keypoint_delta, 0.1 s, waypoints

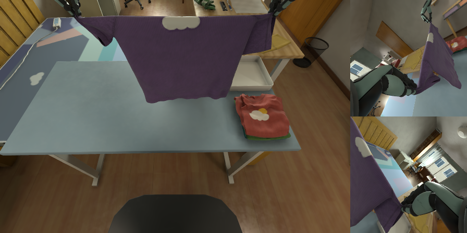R 224 160 396, -6 99 16, -34 -17 93, 0, tips 12 33 105, 18 40 105, 3 37 105. L -228 160 396, 12 98 12, -70 17 -70, 0, tips 13 -35 106, 21 -42 105, 3 -42 106. Base. Head 0 50. Camera 1372, 0 83 55, 100 0 0

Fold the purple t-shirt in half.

R496503505500500499500500499t505531484i496479489m502491494 L502508503499500501499500502t502483494i495512495m501506497 B500500500 E500499
